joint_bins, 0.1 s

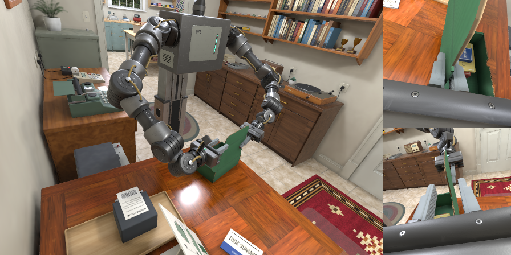R joints 57 49 -90 68 -12 73 46, 531 -247 234, -6 100 -4, 100 6 0, 36. L joints 57 21 -88 80 -27 12 48, 516 -60 145, 1 -87 -50, -100 -1 0, 8. Torso joints 841. Base. Camera 874 -783 668, -59 62 -52, 66 74 13

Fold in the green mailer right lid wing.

127 126 130 133 128 122 129 65 128 128 128 128 128 128 128 10 128 128 128 128
